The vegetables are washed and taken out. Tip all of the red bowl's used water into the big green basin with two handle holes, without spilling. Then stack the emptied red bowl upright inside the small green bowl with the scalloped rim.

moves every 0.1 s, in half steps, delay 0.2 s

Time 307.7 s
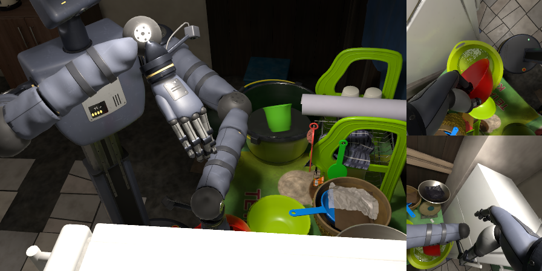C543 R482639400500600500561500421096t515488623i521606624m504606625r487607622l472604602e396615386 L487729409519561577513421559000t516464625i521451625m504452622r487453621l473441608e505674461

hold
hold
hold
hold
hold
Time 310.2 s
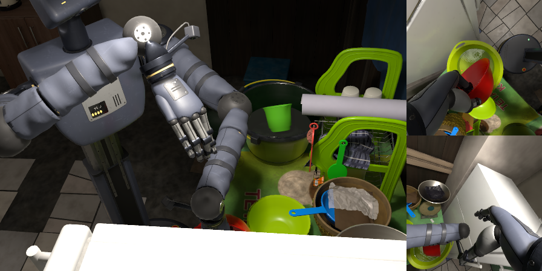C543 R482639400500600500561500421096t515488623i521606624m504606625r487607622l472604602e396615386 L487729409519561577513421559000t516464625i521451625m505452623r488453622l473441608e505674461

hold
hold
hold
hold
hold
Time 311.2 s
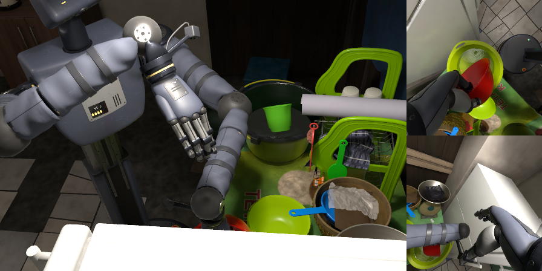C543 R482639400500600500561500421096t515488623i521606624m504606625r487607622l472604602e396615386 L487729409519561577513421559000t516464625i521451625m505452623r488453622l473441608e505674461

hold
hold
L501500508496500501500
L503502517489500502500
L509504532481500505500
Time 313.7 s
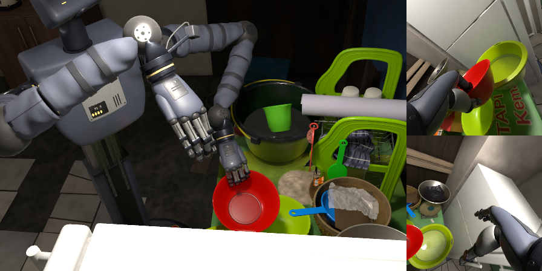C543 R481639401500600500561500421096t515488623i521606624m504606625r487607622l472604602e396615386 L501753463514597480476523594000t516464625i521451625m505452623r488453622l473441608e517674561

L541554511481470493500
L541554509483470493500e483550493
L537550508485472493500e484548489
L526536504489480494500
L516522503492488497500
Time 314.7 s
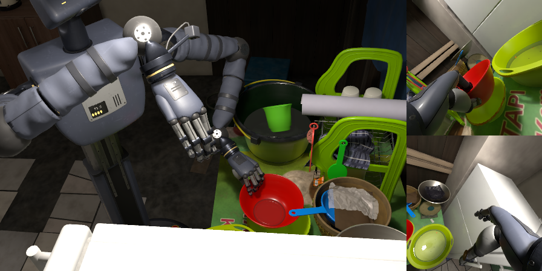C543 R482639401500600500561500421096t515488623i521606624m504606625r487607622l472604602e396615386 L515771466530590468450544575000t516464625i521451625m505452623r488453622l473441608e511689561

L512518498503498507500
L521534495506500511500
L527550494508500513500
L525554494506500511500
L517550495505500507500
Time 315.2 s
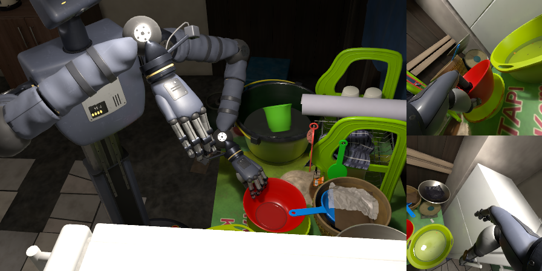C543 R481639401500600500561500421096t515488623i521606624m504606625r487607622l472604602e396615386 L519778466523593472446536576000t516464625i521451625m505452623r488453622l473441608e511692558

L511540496
L505532497
L502524498500500500500
L500516500
L500508500
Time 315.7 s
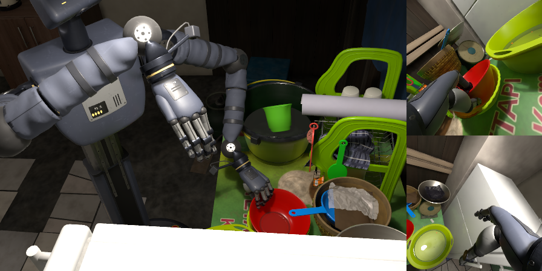C543 R482639401500600500561500421096t515488623i521606624m504606625r487607622l472604602e396615386 L521789465520595474445533577000t516464625i521451625m505452623r488453622l473441608e509698555

hold
L500500500
hold
Lt502474489i498516493m500502499r501503498
L500496500t501491497i499505498m500501500r500501499
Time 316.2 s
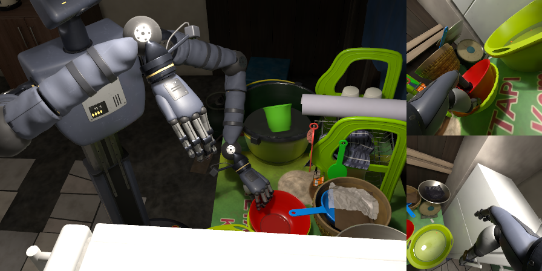C543 R482639401500600500561500421096t515488623i521606624m504606625r487607622l472604602e396615386 L522791465520595474445533577000t516464625i521451625m505452623r488453622l473441608e508699555

L500494500t500501500i501499500m500499500r500499500l500499500
L500490502t500502500i501498501m500498500r500497501l500498500
L497486504t500503500i500497501m500496500r500496500l500496500
L495480507t500503499i500496500m500495500r500495500l500495500
L492474511t499507499i500488500m500490501r500486501l500492501
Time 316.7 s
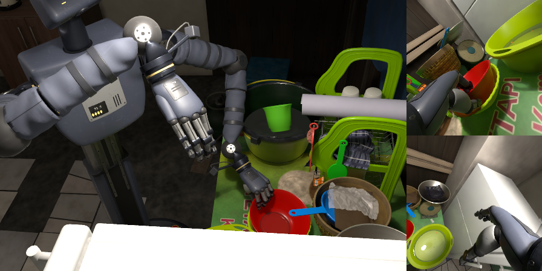C543 R482639401500600500561500421096t515488623i521606624m504606625r487607622l472604602e396615386 L521789465520594474445533577003t516467625i521448626m505450623r488450622l472439608e509698556

L490470513i500490499m500491502r500489500l500495501e513472510
L490468514t499502500i500492500m500493502l500499500
L492470513t499497500i500497499l500503500
L492478511r500499500
L495488505t500497500
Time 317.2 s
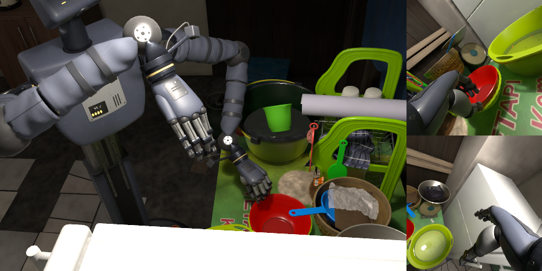C543 R482639401500600500561500421096t515488623i521606624m504606625r487607622l472604602e396615386 L519781469520594474445533577019t515472625i521437626m504439625r488438621l472434609e511691559

hold
hold
hold
hold
L495486505t500504500i500496500m500495500r500496500l500496500
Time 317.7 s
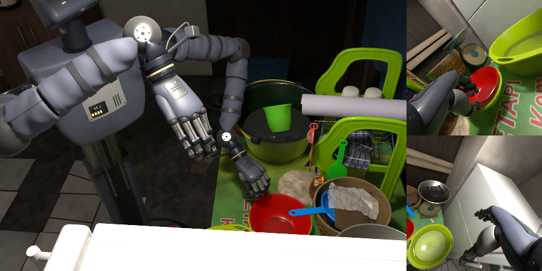C543 R482639401500600500561500421096t515488623i521606624m504606625r487607622l472604602e396615386 L518779469520594474445533577016t515469625i521438625m504438625r488437622l472435609e511689560

L490470514t500512500i500488500m500487500r500487500l500489500
L484450526t500520500i500480500m500481500r500480500l500482500
L477438531t500523500i500477500m500478500r500482501l500478499
L480446525m500484500r500486500
L487464518r500491500
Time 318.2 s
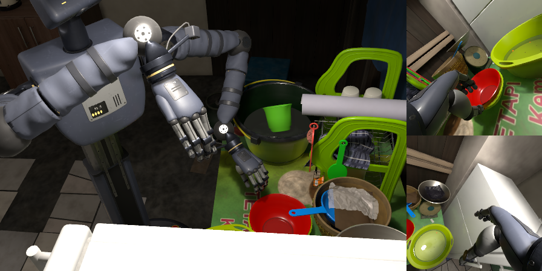C543 R482639401500600500561500421096t515488623i521606624m504606625r487607622l472604602e396615386 L515769474520594474445533577054t515488625i521418625m504419626r488418622l472416610e513680564

L494482509r500495499l501498499
hold
hold
hold
hold
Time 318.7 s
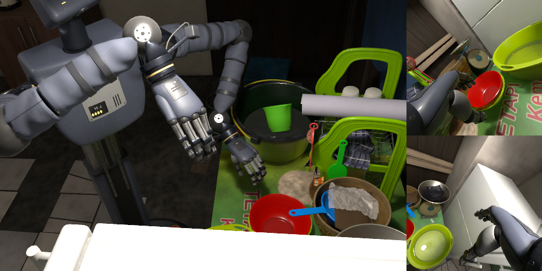C543 R482639400500600500561500421096t515488623i521606624m504606625r487607622l472604602e396615386 L513764477520594474445533577071t515497625i521410625m504410625r488410621l473408608e514675565

hold
hold
hold
hold
hold
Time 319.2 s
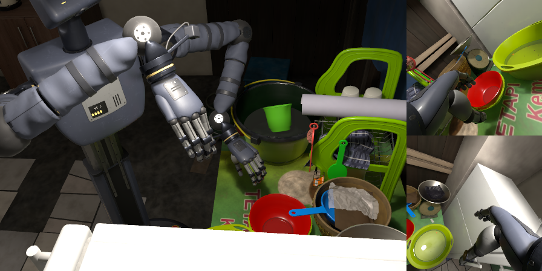C543 R482639401500600500561500421096t515488623i521606624m504606625r487607622l472604602e396615386 L513764477520594474445533577071t515497625i521410625m504410625r488409621l473408608e514675565

hold
hold
hold
hold
hold
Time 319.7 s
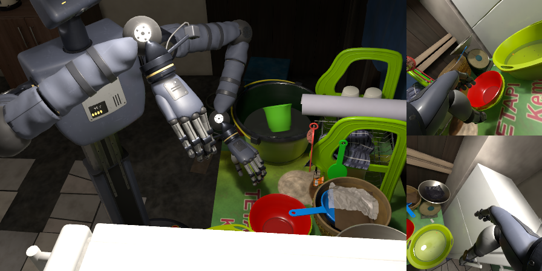C543 R482639401500600500561500421096t515488623i521606624m504606625r487607622l472604602e396615386 L513764477520594474445533577071t515497625i521410625m504410625r488409621l473408608e514675565

hold
hold
hold
hold
hold
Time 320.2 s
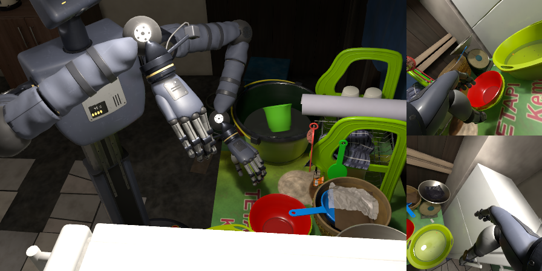C543 R482639401500600500561500421096t515488623i521606624m504606625r487607622l472604602e396615386 L513764476520594474445533577071t515497625i521410625m504410625r488409621l473408608e514675565

done
